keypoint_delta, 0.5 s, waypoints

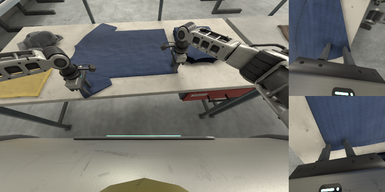R 179 443 435, 0 100 0, -9 0 100, 41. L -305 442 277, 0 100 1, 9 1 -100, 38. Base. Head 0 62. Camera 1257, 0 88 47, 100 0 0

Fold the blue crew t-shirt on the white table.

R500503499500500505500500495 L501502499498500505499500496 B500500500
